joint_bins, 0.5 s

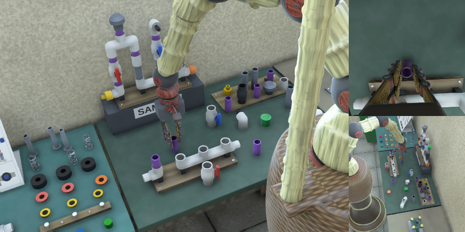R joints -29 40 43 73 0 25 27, 538 286 67, -1 0 -100, 3 -100 0, 24. Torso joints 410. Base. Camera -493 565 1087, 73 -21 -65, -34 -94 -9

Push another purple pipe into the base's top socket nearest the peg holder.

136 83 134 166 128 129 120 1 128 128 128 128
